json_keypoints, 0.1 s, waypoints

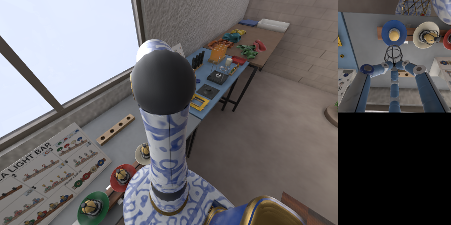R 330 -236 1099, 2 -1 -100, 47 88 0, 10, tips 0 -13 145, 10 5 146, -12 7 146. Base. Camera -12 90 1602, 41 -51 -76, -78 -62 0
{"arm": {"points": [327.0, -234.2, 1218.6, 323.0, -248.6, 1098.7, 337.0, -222.6, 1098.7], "thumb": [0.0, -12.9, 145.5], "index": [9.8, 5.4, 145.5], "middle": [-12.4, 7.2, 145.8]}, "base": [0.0, 0.0, 0.000]}

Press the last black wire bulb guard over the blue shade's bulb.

{"arm": {"points": [281.5, -239.7, 1223.7, 278.3, -249.5, 1103.7, 288.0, -232.0, 1103.7], "thumb": [0.0, -1.1, 139.0], "index": [-4.9, -2.4, 136.5], "middle": [2.6, -2.5, 136.1]}, "base": [0.1, 0.2, 0.000]}
